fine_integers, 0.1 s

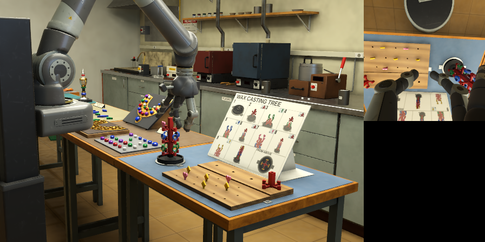R 476 -169 181, 1 4 -100, 21 98 4, 27, tips 0 -26 176, 30 124 157, 0 24 179, -30 125 157. Base. Camera -616 -1223 480, 71 68 -19, 70 -72 1
47621,-16897,18077,3312,31185,616,2695,0,-2634,17608,3034,12441,15731,0,2390,17860,-3034,12461,15712,0,0,0

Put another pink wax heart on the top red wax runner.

44656,-20499,15556,3331,31216,554,2713,0,-2616,17594,3034,12373,15767,0,2400,17854,-3034,12380,15767,-2,0,-1
